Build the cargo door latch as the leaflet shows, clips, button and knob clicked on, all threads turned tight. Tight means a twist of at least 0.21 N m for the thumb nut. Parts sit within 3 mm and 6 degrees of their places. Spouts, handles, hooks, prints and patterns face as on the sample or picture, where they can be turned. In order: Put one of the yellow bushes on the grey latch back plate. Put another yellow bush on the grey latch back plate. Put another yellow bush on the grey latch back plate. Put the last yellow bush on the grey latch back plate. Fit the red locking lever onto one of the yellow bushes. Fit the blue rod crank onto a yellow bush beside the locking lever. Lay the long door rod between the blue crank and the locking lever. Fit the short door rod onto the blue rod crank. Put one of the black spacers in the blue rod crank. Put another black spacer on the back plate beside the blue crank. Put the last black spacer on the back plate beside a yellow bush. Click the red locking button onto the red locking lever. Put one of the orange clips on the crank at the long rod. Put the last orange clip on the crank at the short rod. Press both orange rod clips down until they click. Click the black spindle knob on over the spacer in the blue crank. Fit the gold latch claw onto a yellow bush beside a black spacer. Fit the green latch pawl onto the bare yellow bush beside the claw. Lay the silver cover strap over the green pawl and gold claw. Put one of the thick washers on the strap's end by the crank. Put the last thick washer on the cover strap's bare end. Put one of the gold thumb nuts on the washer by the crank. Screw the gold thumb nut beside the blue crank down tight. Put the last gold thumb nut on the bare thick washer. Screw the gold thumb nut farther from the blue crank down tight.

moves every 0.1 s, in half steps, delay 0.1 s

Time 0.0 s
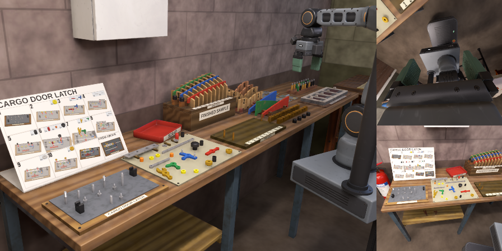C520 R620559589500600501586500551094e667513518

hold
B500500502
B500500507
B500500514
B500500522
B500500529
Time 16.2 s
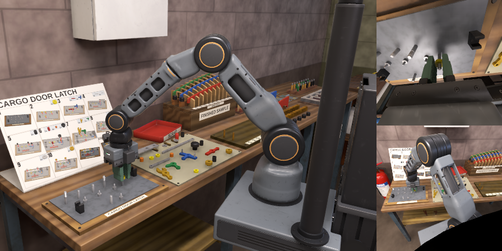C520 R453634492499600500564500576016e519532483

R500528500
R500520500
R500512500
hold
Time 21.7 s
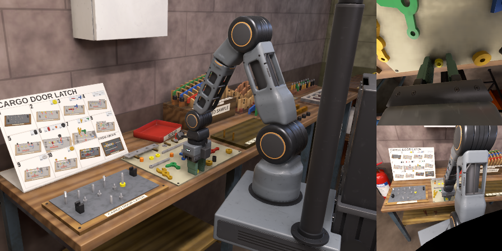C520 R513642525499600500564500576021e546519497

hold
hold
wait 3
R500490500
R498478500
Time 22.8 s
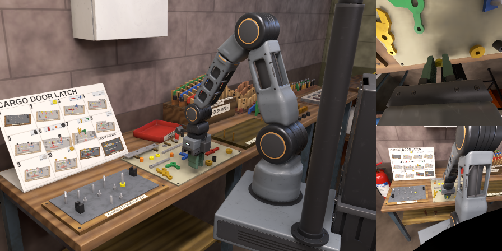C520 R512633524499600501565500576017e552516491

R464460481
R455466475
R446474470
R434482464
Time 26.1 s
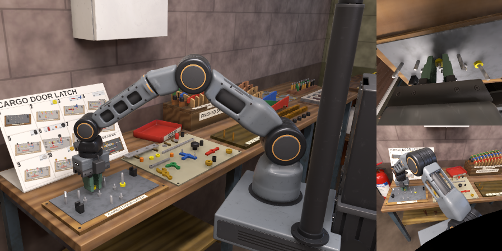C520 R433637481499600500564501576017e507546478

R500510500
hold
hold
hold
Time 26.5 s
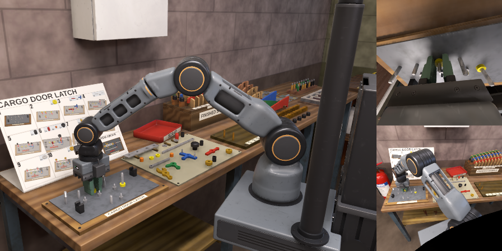C520 R433639481499600500564501576017e506546478

R500500500500500500510
R500500500500500500506
hold
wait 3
R502494500
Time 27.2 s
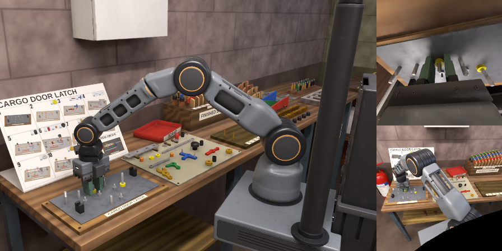C520 R433639481499600500564501576023e506547478

R502484500
R500470502
R501454504
R506450513
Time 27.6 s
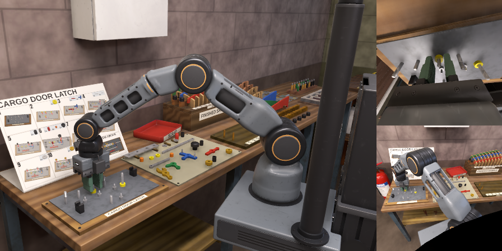C520 R433633481499600500564501576023e508544478

R514456528
R523468548
R535476566
R545484579
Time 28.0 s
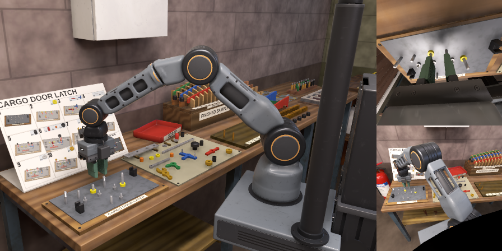C520 R438626490499600500564501576023e513538482

R551492592
R554498601
R556498603
R554498603
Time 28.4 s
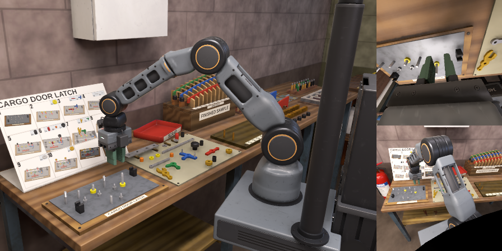C520 R449625510499600500564501576023e520533490

R554500601
R554502603
R556502603
R552504599
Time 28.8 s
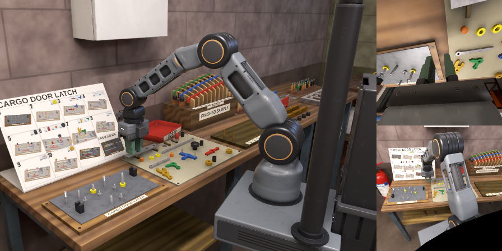C520 R460625532499600500564501576023e526531499

R548510588
R540518573
R530526555
R519530537
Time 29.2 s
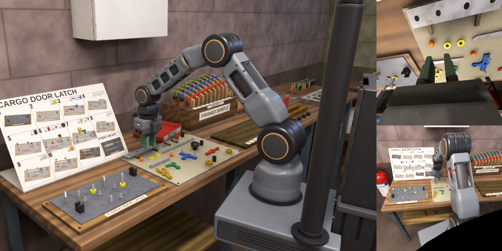C520 R469628547499600500564501577023e528533507

R508530517
R503522505
R500510500
R500502500
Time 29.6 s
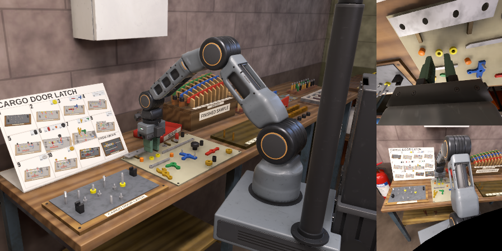C520 R470633550499600500564500576023e527535509

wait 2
R500512500
R498524500
R498536502
R500538502
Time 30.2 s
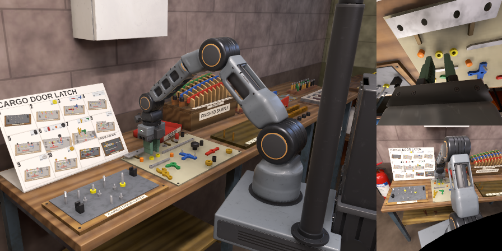C520 R470636550499600500564500576023e525537510

R502530500
R500516500
hold
R500502500
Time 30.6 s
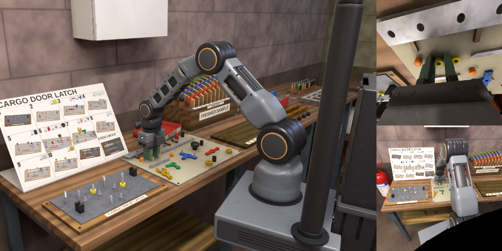C520 R470641550499600500564500576023e524539511

R500500500500498500477
hold
R500500500500500500500
hold
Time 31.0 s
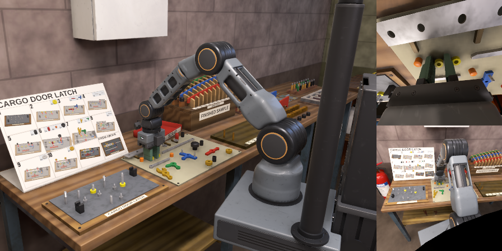C520 R470642550499600500564500577017e524539511

hold
hold
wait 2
R500490500
R500478498
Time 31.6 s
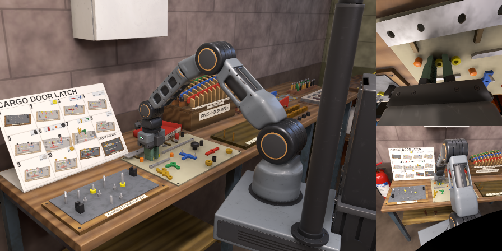C520 R470641550499600500564500577016e524538511

R497460495
R493448491
R488444482
R486450474
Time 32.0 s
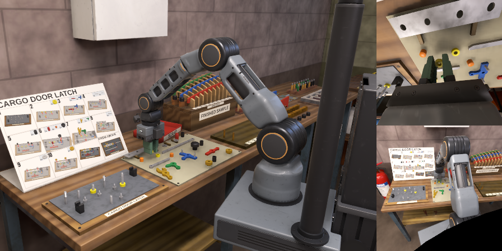C520 R469631548499600501564500577016e527534507

R481458465
R474466454
R468474445
R465482438
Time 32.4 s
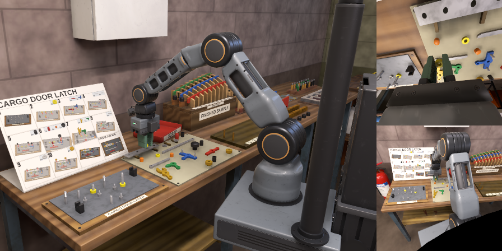C520 R464624539499600501564500577016e527531502

R460490429
R453496418
R448500410
R443500403
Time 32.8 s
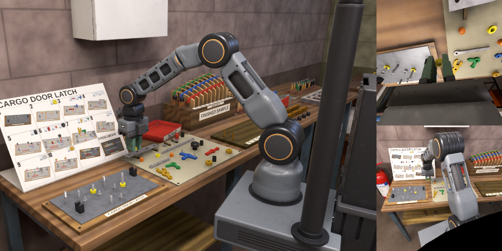C520 R454622522499600501564500577016e523531495

R444500401
R444500401
R444500401
R444500401
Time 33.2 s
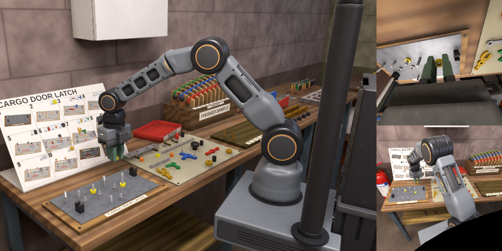C520 R442622502499600501564500577016e517535487

R442502401
R443504403
R448508412
R455514421
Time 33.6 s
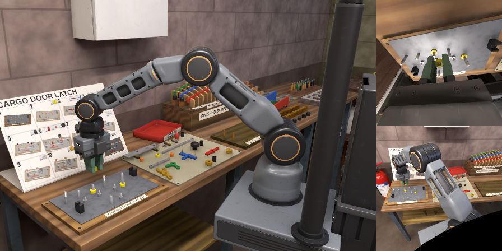C520 R431623482499600500564500577016e509542478

R465524438
R476530456
R487530478
R493524491
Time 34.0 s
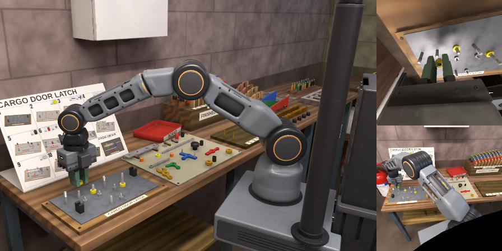C520 R425629472499600500564500577016e505549474

R498516498
hold
hold
hold
R500504500
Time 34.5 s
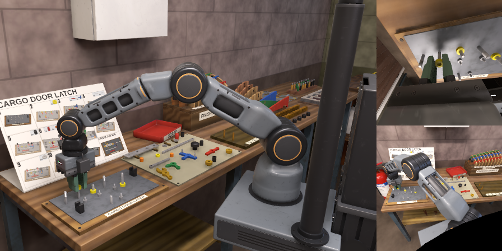C520 R425631471499600500564501577016e504550474

R500508500
R500512500
R500514500
R502518500
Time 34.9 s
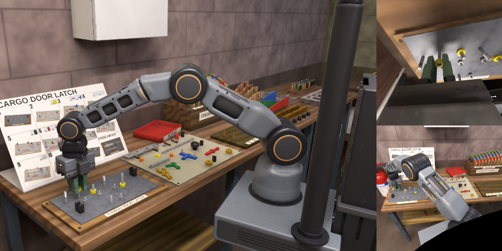C520 R425633471499600500564501577016e503551474

R502522500
R500522500
R500522500
R500516500
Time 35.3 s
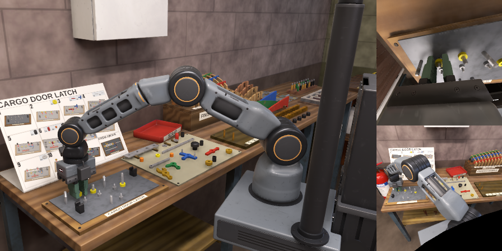C520 R425637471499600500564501577016e502553474

R500510500
R500504500
hold
hold
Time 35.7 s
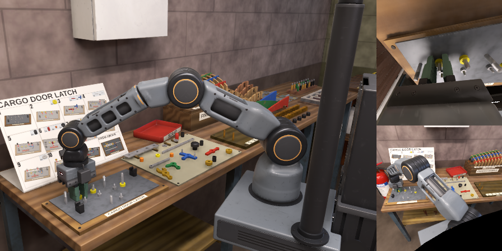C520 R425639471499600500564501577016e502554474

R500500500500500500510
R500500500500500500506
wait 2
R500498500
R500490502
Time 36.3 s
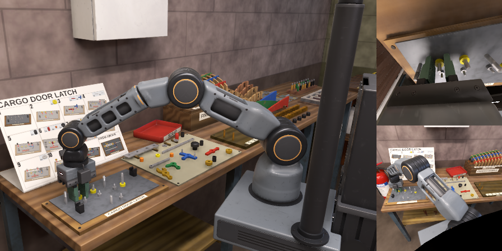C520 R425639471499600500564500577022e502554474

R500478502
R500460502
R503448507
R511450520
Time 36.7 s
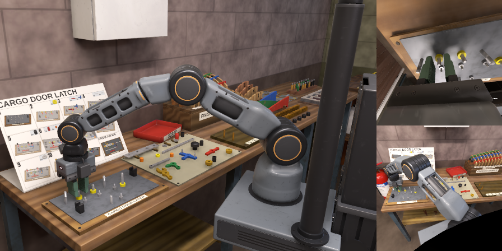C520 R425631472499600500564501577022e504550474

R521462535500500500508
R531474553
R541482569
R550490584
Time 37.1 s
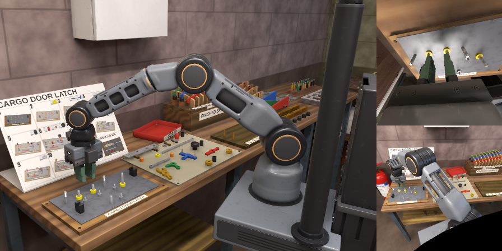C520 R431625482499600500564501577028e509542479

R553494593
R557498595
R559498597
R559500597
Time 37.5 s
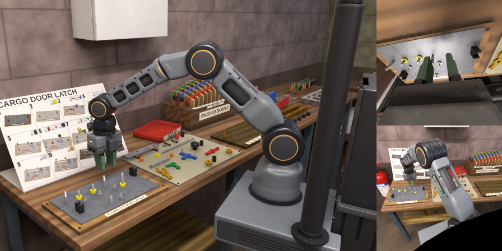C520 R443625502499600500564501577030e517535487

R557500595
R557500595
R558500599
R557500597
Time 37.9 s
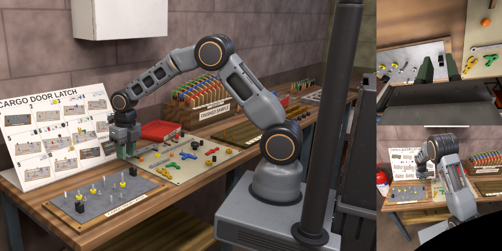C520 R455625522498600500564501577030e523531495

R557500595
R557500597
R557502595
R552510588
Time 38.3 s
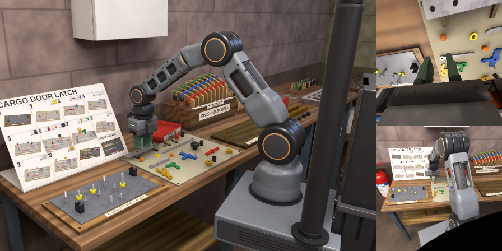C520 R467625542499600500564501577030e528531503

R547516578
R536524560
R524528542
R513530524
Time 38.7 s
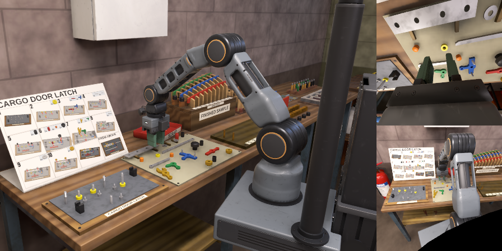C520 R475629555499600500564501577030e530533510

R505526509
hold
R500504500
R500500500
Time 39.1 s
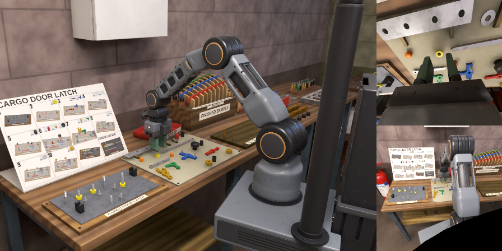C520 R476633556499600501564500577030e529535512

hold
R498502500
R500512500
R500524500
R500534500
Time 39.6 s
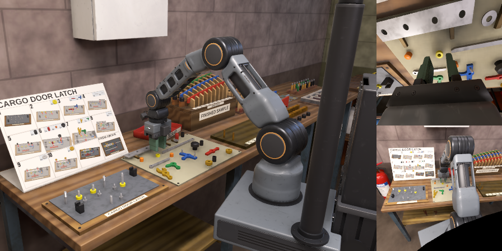C520 R476635556499600500564500577030e528536512

R500538500
R500530500
R500518500
hold
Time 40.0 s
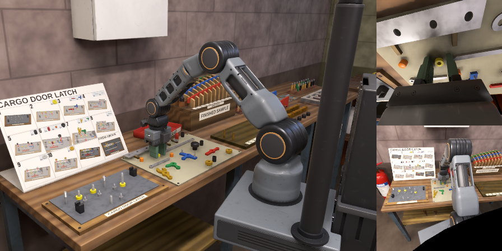C520 R476641557499600501564500577030e527539514

hold
R500500500500500500470
hold
hold
hold
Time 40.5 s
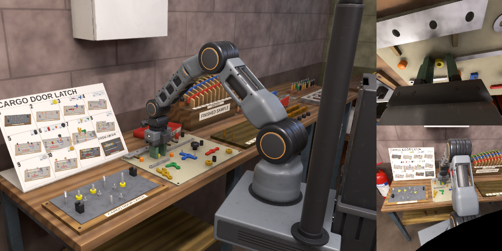C520 R476642556499600501564500577021e526539514

hold
hold
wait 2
R500490500
R500476500
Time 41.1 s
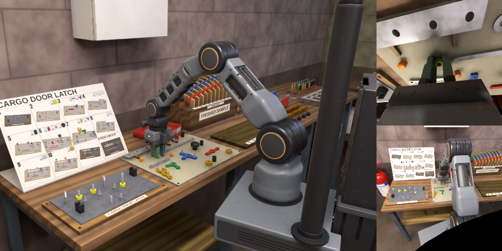C520 R476642556499600500564500577016e527538514

R499460496
R497448490
R495446477
R492450469
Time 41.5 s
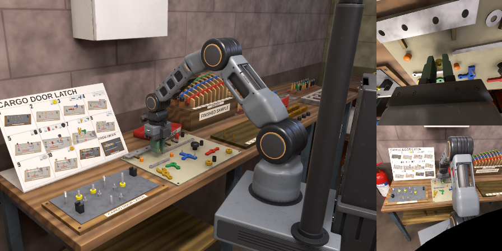C520 R475633555499600501564500577016e530533510

R488460458
R485468451
R483476437
R481482424
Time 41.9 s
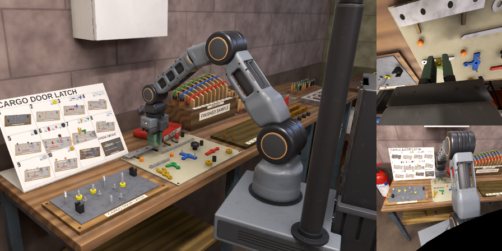C520 R473625546499600501564500577016e531529503

R475490409
R472496399
R471500393
R470500388
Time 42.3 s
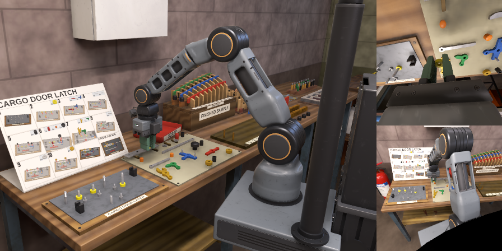C520 R467623526499600501564500577016e531526494

R468500388
R468500386
R470500388
R470500388
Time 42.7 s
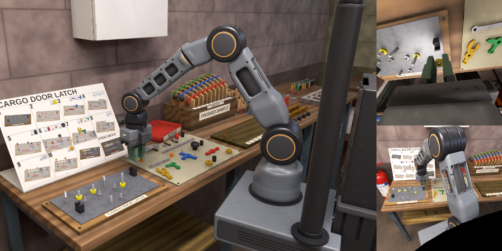C520 R461623503499600501564500577016e528525485

R469502390
R469504390
R471508397
R475514409
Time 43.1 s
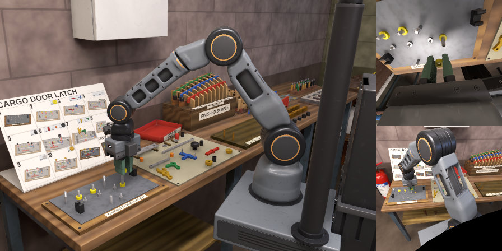C520 R454624480499600501564500577016e524527476

R480522430
R485530449
R492530473
R497526490
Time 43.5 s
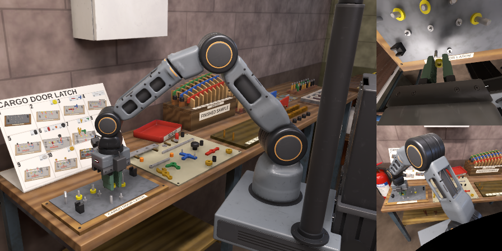C520 R450629466499600500564500577016e520531472

R500516498
hold
R500500500
hold
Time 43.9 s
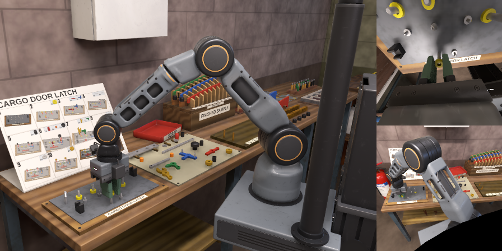C520 R450631465499600500564501577016e519532471

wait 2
R500502500
R500506500
R500512500
R500516500
